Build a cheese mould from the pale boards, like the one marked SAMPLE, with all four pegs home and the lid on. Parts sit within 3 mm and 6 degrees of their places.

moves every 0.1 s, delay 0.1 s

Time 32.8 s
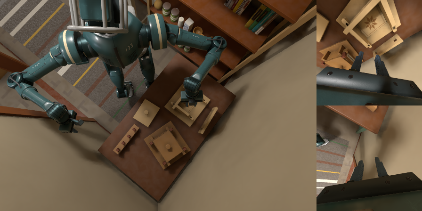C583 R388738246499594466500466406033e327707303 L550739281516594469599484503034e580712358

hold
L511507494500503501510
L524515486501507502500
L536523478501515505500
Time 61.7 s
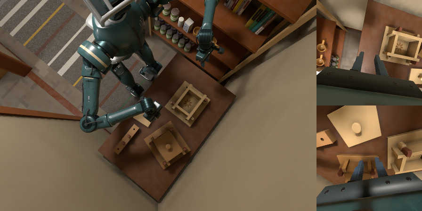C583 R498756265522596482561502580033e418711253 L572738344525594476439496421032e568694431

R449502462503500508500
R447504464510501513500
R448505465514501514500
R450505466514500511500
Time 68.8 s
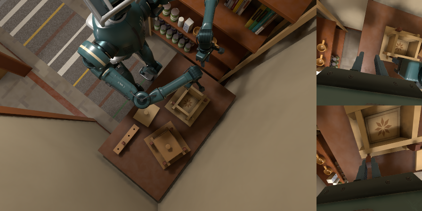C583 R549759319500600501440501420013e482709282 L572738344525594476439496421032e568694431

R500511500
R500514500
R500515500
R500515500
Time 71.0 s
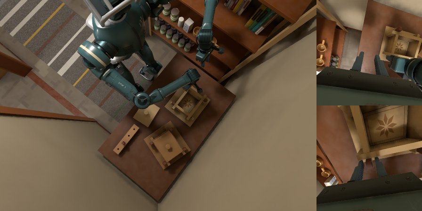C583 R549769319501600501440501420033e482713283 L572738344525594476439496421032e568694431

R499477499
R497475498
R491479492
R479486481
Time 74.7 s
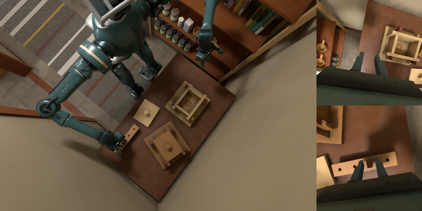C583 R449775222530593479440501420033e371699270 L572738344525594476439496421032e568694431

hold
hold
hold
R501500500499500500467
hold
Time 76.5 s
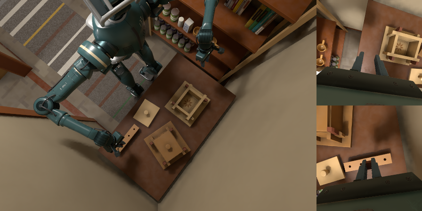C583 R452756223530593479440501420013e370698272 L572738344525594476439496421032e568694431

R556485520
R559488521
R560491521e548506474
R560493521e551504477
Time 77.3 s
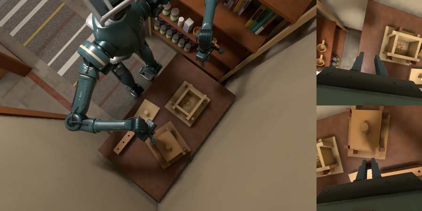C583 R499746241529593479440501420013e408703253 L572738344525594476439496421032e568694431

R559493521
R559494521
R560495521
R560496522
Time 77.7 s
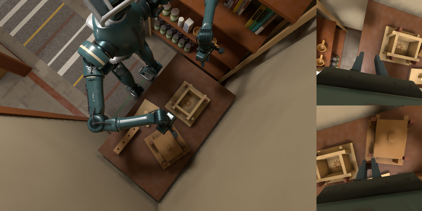C583 R524743251528594480440501420013e434702253 L572738344525594476439496421032e568695431

R560500521
R558506521
R549517518
R537527513
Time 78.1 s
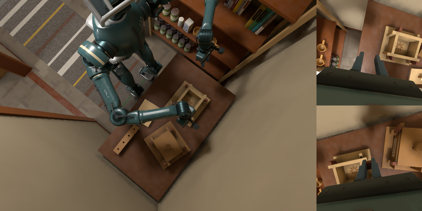C583 R550744261528594480440501420013e460702262 L572738344525594476439496421032e568695431

R521528506
R508523501
R500515499
hold
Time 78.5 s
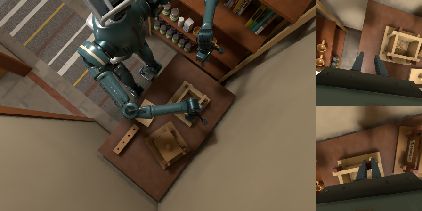C583 R560754265528594480440501420013e470706269 L572738344525594476439496421032e568695431

hold
hold
R499504501
R498507502
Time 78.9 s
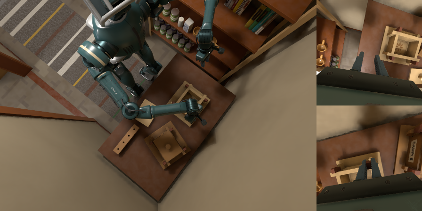C583 R560756265529594480440501420013e469707269 L572738344525594476439496421032e568695431

R498509502
R499508501
R499508500
R500508500
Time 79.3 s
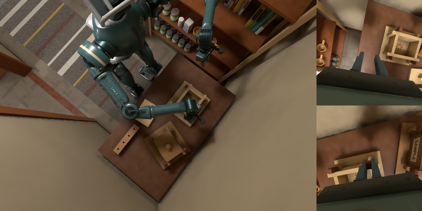C583 R559759266529594480440501420013e469709269 L572738344525594476439496421032e568695431

R500510500
R500513500
R500515500
R500515500
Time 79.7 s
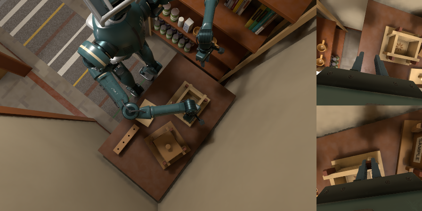C583 R559764265529594480440501420013e468711269 L572738344525594476439496421032e568695431

R500513500
R500509500
hold
R500501501
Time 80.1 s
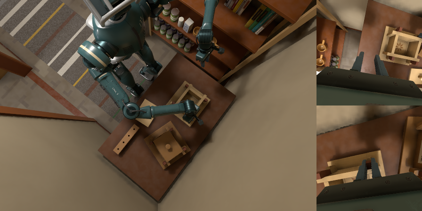C583 R559769265529594480439501420013e469713270 L572738344525594476439496421032e568695431

hold
R500501500
R500501500501500501540
R500501500501500501540
R500501500500500500540
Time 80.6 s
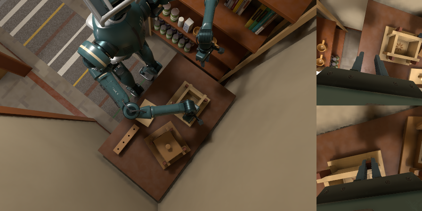C583 R559769266528594480439501420014e469713270 L572738344525594476439496421032e568695431

R500500500500500500536
hold
hold
hold
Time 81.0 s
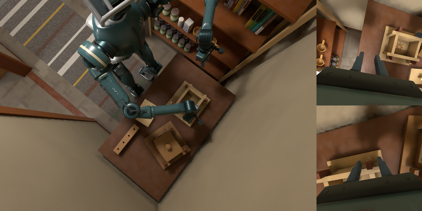C583 R559769266528594481440501420050e469714270 L572738344525594476439496421032e568695431

hold
R499498500
R497489502
R494479504
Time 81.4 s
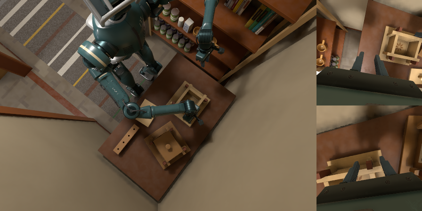C583 R559769266528594481440501420059e469713270 L572738344525594476439496421032e568695431

R493475505
R490479504500499500500
R478487503500496500500
R463495503500492501500
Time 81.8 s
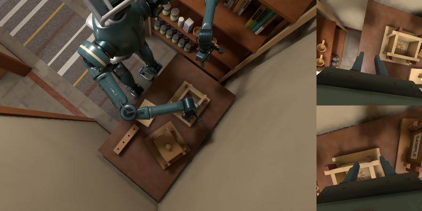C583 R556760267528594480440501420059e466709267 L572738344525594476439496421032e568695431

R450501504501485502500e454498476
R441505506501479503500e442498476
R437507507501476502500
R437509507501475502500
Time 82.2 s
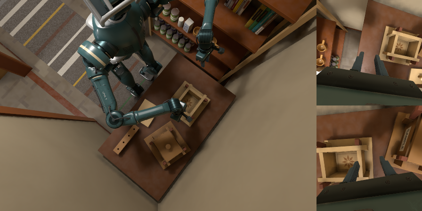C583 R536759269530594486458500409059e447708257 L572738344525594476439496421032e568694431

R438509507501475501500
R437510507501475501500
R437511507501475501500
R438512507501476500500
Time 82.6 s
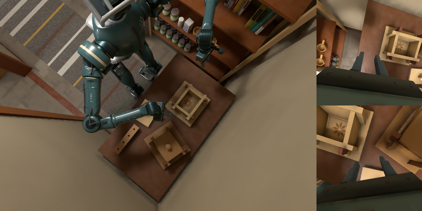C583 R509762271533595497493500400059e419709253 L572738344525594476439496421032e568694431

R444514506501480499500
R452515505501485499500
R467515503501492500500
R481514502501497500500
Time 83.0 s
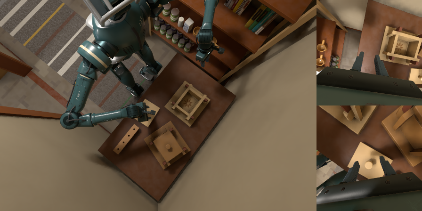C583 R486768273533594508522500402059e393707258 L572738344525594476439496421032e568694431

R492509501
R497503500
hold
hold
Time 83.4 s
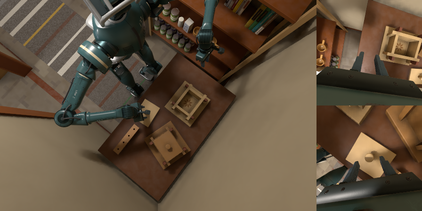C583 R481772273533594509525501403059e389706260 L572738344525594476439496421032e568694431

R504511501
R508522502
R508525502
R507521501
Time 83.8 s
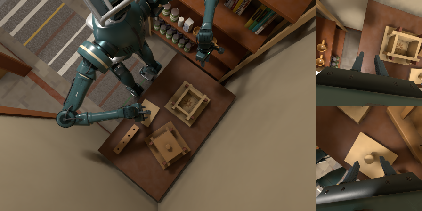C583 R482776274533594509525501403059e391708259 L572738344525594476439496421032e568694431

R504512501
hold
hold
hold
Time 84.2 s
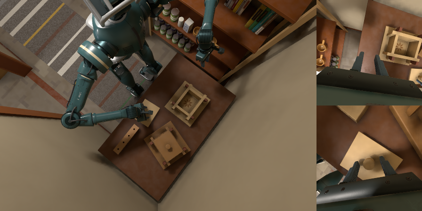C583 R484782274533594509524501403059e394710258 L572738344525594476439496421032e568694431

R500500500500500500460
R500500500500500500460
R500500500500500500460
R500500500500500500460
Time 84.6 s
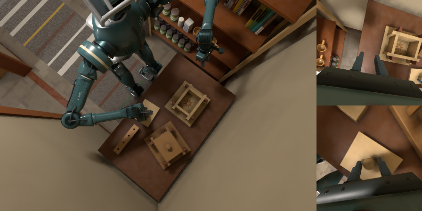C583 R484782274533594509524501403041e394710258 L572738344525594476439496421032e568694431

R500500500500500500464
hold
R501492500
R501478500
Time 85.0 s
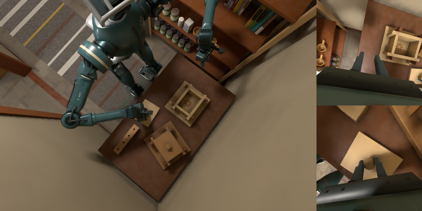C583 R484782274533594509524501403031e394710258 L572738344525594476439496421032e568694431

R506460501
R514446503499501500500e508486495
R527445506e524488490
R542453510500502500500e545496487
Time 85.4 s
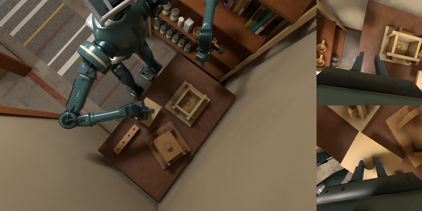C583 R488764275533594508524500403030e395707257 L572738344525594476439496421032e568695431

R553465513501503500500e559498487
R560475514500503500500
R564484514500503500500
R565491515500503499500
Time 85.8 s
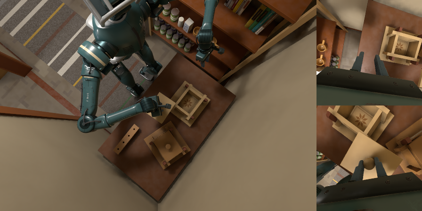C583 R511750281532594508520501402030e418705252 L572738344525594476439496421032e568695431

R565495515499503499500
R565499515499503499500
R562503515500503499500
R557508513500502499500
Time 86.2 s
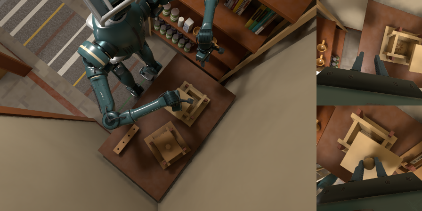C583 R538749288532594507516501401030e447705257 L572738344525594476439496421032e568695431

R544512509
R526515505
R512513501
R503507499
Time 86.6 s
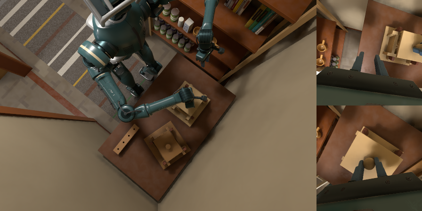C583 R554754293533594506515502401030e464707266 L572738344525594476439496421032e568695431

hold
hold
R499506500500501500500
R498511501
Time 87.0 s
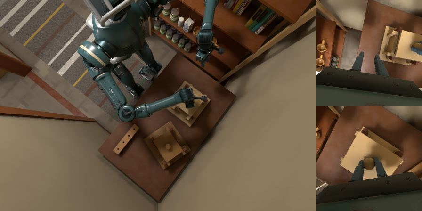C583 R555755292533594506515501401030e465708266 L572738344525594476439496421032e568695431

R498512501
R499510500500500499500
R500510500
R500509500
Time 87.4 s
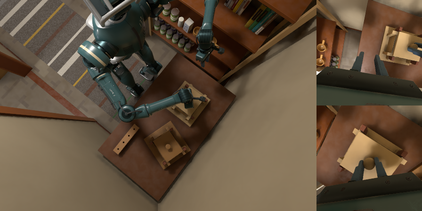C583 R554760293534594506514502401030e464710266 L572738344525594476439496421032e568695431

hold
R500501500
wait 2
R500502500500500500531
hold
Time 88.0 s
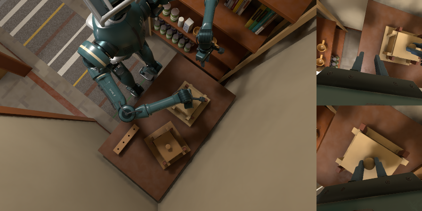C583 R554762293534594506514502401030e464711266 L572738344525594476439496421032e568695431

hold
hold
hold
hold
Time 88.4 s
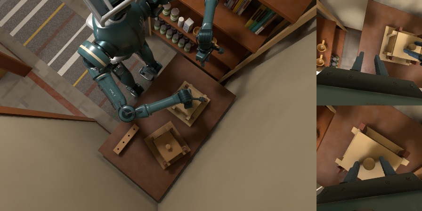C583 R554762293534594506514502401062e464712266 L572738344525594476439496421032e568695431

R498493499
R494482499e495487495
R489473500
R485470503
